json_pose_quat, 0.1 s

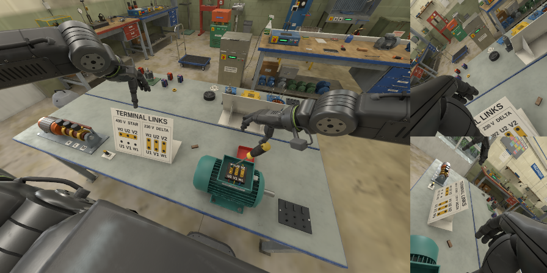R 446 -22 473, 7 17 -98, 43 88 18, 55, tips 13 5 104, 18 73 106, 4 73 105, -11 74 102, -23 76 91. L 443 370 528, 0 0 -100, -98 -21 0, 81, tips 13 10 103, 18 -89 104, 3 -90 105, -11 -90 102, -24 -88 86. Base. Camera 126 27 802, 61 21 -77, 33 -94 0
{"right": {"position": [0.446, -0.022, 0.473], "rotation": [0.017, 0.224, 0.970, 0.089], "gripper": 0.055, "thumb": [0.013, 0.005, 0.104], "index": [0.018, 0.073, 0.106], "middle": [0.004, 0.073, 0.105], "ring": [-0.011, 0.074, 0.102], "little": [-0.023, 0.076, 0.091]}, "left": {"position": [0.443, 0.370, 0.528], "rotation": [0.001, 0.777, -0.629, 0.000], "gripper": 0.081, "thumb": [0.013, 0.010, 0.103], "index": [0.018, -0.089, 0.104], "middle": [0.003, -0.090, 0.105], "ring": [-0.011, -0.090, 0.102], "little": [-0.024, -0.088, 0.086]}, "base": [0.000, 0.000, 0.000]}

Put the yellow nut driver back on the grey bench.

{"right": {"position": [0.448, -0.061, 0.476], "rotation": [0.016, 0.120, 0.983, 0.141], "gripper": 0.056, "thumb": [0.012, 0.005, 0.104], "middle": [0.004, 0.074, 0.105], "ring": [-0.010, 0.075, 0.102]}, "left": {"position": [0.443, 0.370, 0.527]}}
